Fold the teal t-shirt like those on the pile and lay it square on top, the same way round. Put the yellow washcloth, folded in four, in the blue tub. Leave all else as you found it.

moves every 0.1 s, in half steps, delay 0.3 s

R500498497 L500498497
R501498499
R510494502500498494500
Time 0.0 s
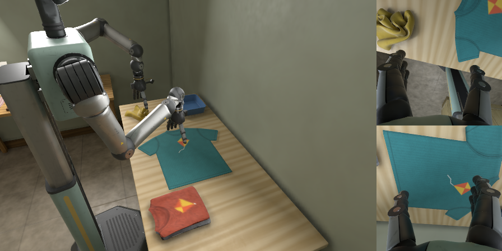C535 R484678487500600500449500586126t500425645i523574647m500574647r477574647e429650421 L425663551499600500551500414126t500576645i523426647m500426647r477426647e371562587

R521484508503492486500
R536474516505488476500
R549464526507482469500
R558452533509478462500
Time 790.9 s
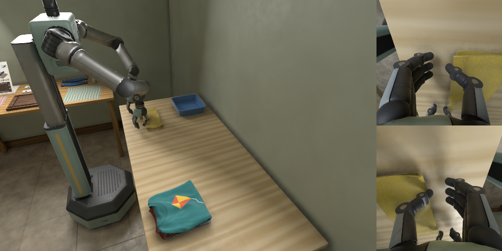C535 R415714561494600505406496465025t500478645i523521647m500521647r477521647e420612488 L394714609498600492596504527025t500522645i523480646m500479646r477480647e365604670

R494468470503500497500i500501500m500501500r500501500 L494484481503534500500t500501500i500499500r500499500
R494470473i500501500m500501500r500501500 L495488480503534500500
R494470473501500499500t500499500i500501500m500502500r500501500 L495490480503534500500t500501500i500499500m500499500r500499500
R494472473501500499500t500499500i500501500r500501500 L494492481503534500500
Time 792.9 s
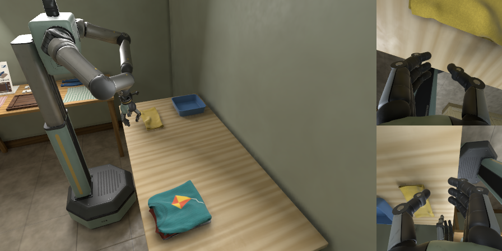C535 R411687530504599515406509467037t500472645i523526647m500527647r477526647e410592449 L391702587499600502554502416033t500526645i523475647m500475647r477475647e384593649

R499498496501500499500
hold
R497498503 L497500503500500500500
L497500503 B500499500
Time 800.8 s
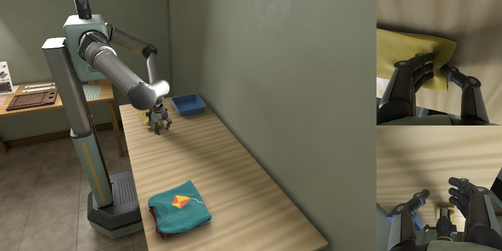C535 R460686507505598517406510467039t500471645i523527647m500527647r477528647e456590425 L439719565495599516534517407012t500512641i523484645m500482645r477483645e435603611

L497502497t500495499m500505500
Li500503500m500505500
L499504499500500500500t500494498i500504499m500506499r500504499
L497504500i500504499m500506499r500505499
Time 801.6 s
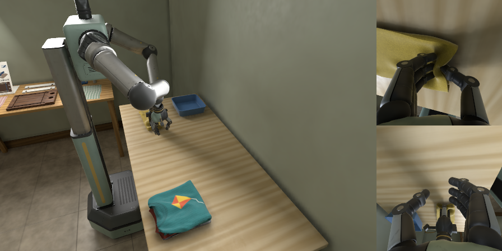C535 R460686507505598517406510467039t500471645i523527647m500527647r477528647e456590425 L439719565493598519533520408008t500511642i523487645m500485645r477486645e435604609

hold
Lt500494498i500503500m500505499r500504499
hold
Li500504499r500504499
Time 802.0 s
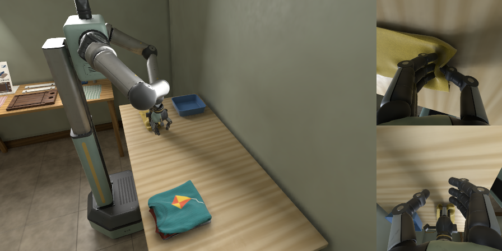C535 R460686507505598517406510467039t500471645i523527647m500527647r477528647e456590425 L439719565493598520533521408005t500509642i523489645m500486645r477487645e435604608

Lm500506499r500505499
L497500500t500494497
L497494503
L496488504499498501500t500493497
L495484507
L494482508i500502500m500506498
L494480511499500499500
L494476514497500500500r500503499
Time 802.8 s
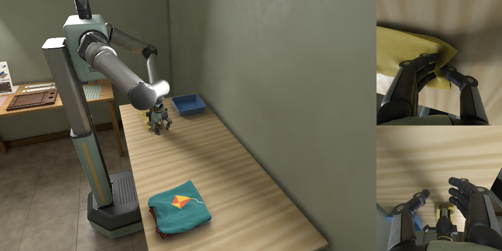C535 R460686507505598517406510467039t500471645i523527647m500527647r477528647e456590425 L439717566493598520534521408004t500509642i523492644m500487646r477490645e436603609

L492474515494500500500
L491472519493500498500
L489470524494500497500i500501500
L489470526494500497500
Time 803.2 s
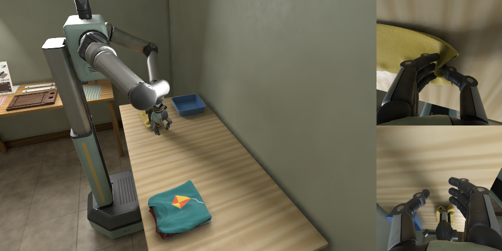C535 R460686507505598517406510467039t500471645i523527647m500527647r477528647e456590425 L438713568493598518534520408004t500509642i523493644m500487646r477491645e436599615

L488468528493500498500
L488470528493500498500
L489474526493500498500m500507499
L489476526492500497500
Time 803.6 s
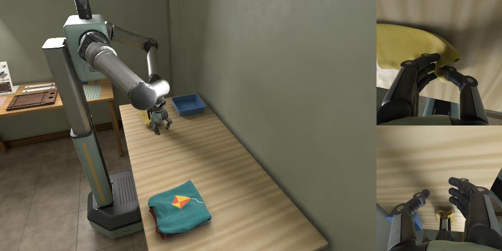C535 R460686507505598517406510467039t500471645i523527647m500527647r477528647e456590425 L436707573495599514534515407004t500509642i523493645m500487646r477491645e434594625

L488478528490500495500t500493497
L488482525489500497500t500492497
L488482525489500497500i500501500
L488484525487500495500
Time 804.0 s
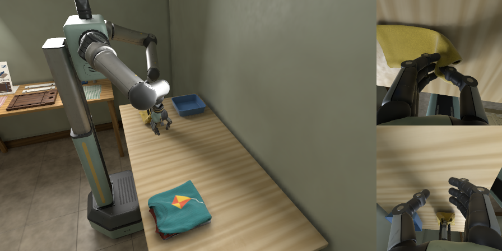C535 R460686507505598517406510467039t500471645i523527647m500527647r477528647e456590425 L434701578497600508535508407003t500509642i523493645m500488646r477491645e431590637

L489484526487500495500r500503500
L489486526487500495500i500502500m500507498
L488486525487500495500i500502499
L486488526487500495500t500492496m500508497r500503499
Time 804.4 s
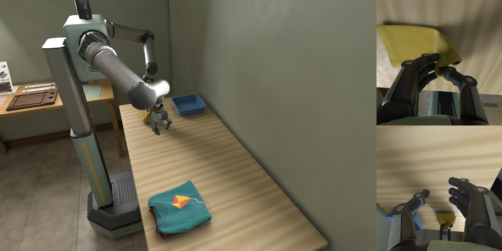C535 R460686507505598517406510467039t500471645i523527647m500527647r477528647e456590425 L432698583500600499535499406003t500509643i523494645m500488647r477492645e424587649

L488490525487500495500t500491496
L491492519490500495500
hold
hold
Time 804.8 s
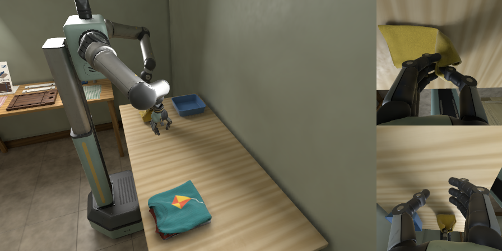C535 R460686507505598517406510467039t500471645i523527647m500527647r477528647e456590425 L430695589503599490534489407003t500509643i523495644m500488647r477492645e413585660

hold
hold
hold
L492502512492500497500
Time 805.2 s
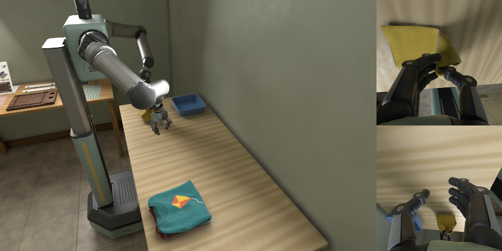C535 R460686508505599517406510467039t500471645i523527647m500527647r477528647e456590425 L429694590505599486534486407002t500508643i523495644m500488646r477493645e411584662

L488506525483500494500
L485508531480500494500
L485510531479500492500
L488512528479500492500
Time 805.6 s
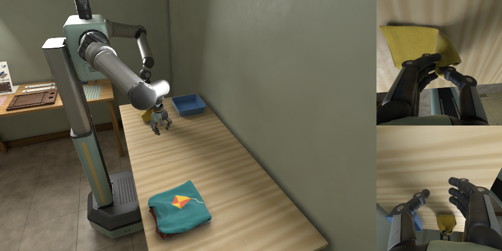C535 R460686507505598517406510467039t500471645i523527647m500527647r477528647e456590425 L429695591506598483534482408002t500508643i523495644m500488646r477493645e404585667

L488514528479500492500
L488518528479500492500
L486522529478500491500e423516520
L486526529478500491500
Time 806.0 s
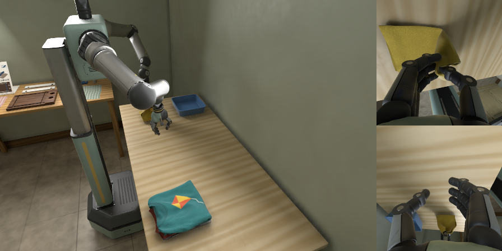C535 R460686508505599517406510467039t500471645i523527647m500527647r477528647e456590425 L427697597511594468532466412002t500509643i523495644m500488646r477493645e388585675

L485528531476498492500
L488528528475498491500
L488528525478500491500
L489524524481500491500
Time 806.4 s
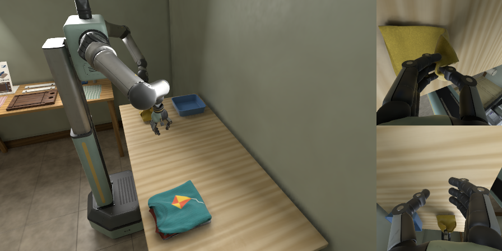C535 R460686508505599517406510467039t500471645i523527647m500527647r477528647e456590425 L424702603517587453530450419002t500509643i523495644m500488646r477493645e374588678

L489520521483500494500
L489520518485500495500
L491518517485500492500
L492518515485500492500
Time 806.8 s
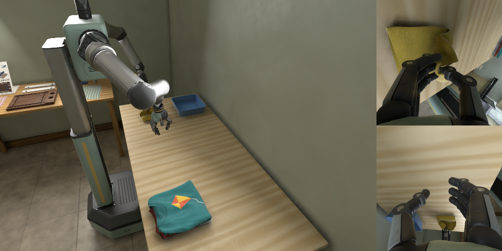C535 R460686508505599516406510467039t500471645i523527647m500527647r477528647e456590425 L422708608522577440527436428002t500509643i523495644m500488646r477493645e369591678

L492516515485500495500
L492514512485500495500
L494512511486500494500
L495508507
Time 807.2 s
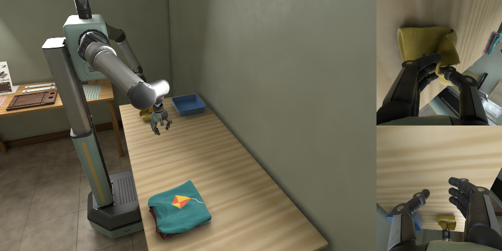C535 R460686508505599516406510467039t500471645i523527647m500527647r477528647e456590425 L421712612525568431524427436002t500509643i523495644m500489646r477493645e368595677

L497502503
hold
hold
hold
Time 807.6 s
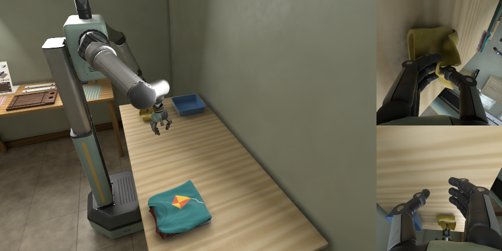C535 R460686508505599516406510467039t500471645i523527647m500527647r477528647e456590425 L420714614527562426521421442002t500509643i523495644m500488646r477493645e368598676

hold
L499498499
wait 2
L496500504499500499500
L495500510
L492500512496500498500
L494498511
L494498511
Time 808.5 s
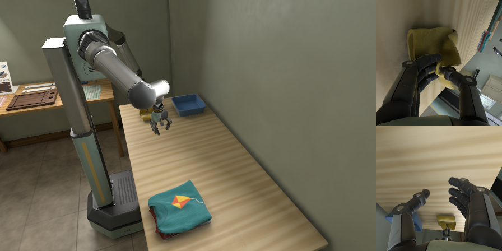C535 R460686508505599516406510467039t500471645i523527647m500527647r477528647e456590425 L420714615527561426521421442002t500509643i523495644m500488646r477493645e368598676

L495498513499500499500
L492500512
L493500510497500497500
L494500505
